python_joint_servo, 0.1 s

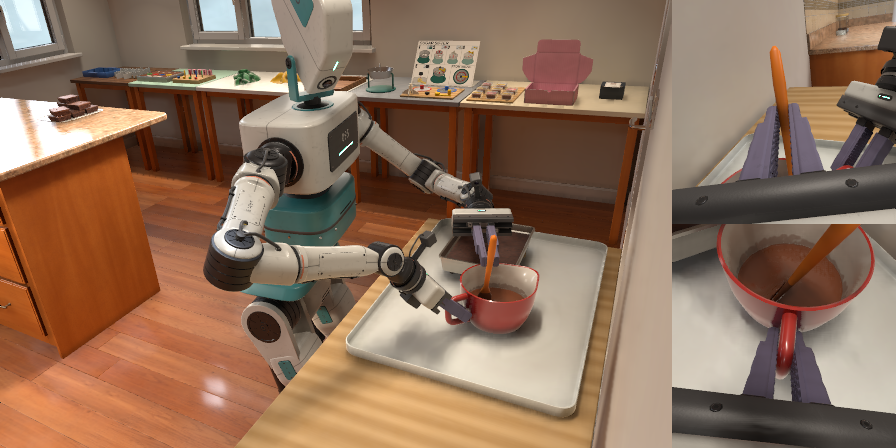R joints 75 76 -99 125 -120 30 19, 467 -202 52, 52 47 -71, 67 -74 0, 14. L joints 48 14 -59 87 -85 26 -47, 517 -192 188, 23 -97 -9, -97 -24 0, 12. Torso joints 372. Base. Camera 596 -1194 762, -34 83 -44, 94 35 -7
right.servo_j([1.313, 1.321, -1.730, 2.176, -2.103, 0.518, 0.328])
right.gripper.move(0.014)
left.servo_j([0.840, 0.239, -1.028, 1.522, -1.476, 0.458, -0.812])
left.gripper.move(0.012)
torso.move(0.372)
base.move(0.000, 0.000, 0.000)

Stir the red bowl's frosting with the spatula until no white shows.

right.servo_j([1.314, 1.318, -1.728, 2.177, -2.106, 0.522, 0.331])
right.gripper.move(0.000)
left.servo_j([0.874, 0.113, -1.010, 1.353, -1.431, 0.483, -0.905])
left.gripper.move(0.000)
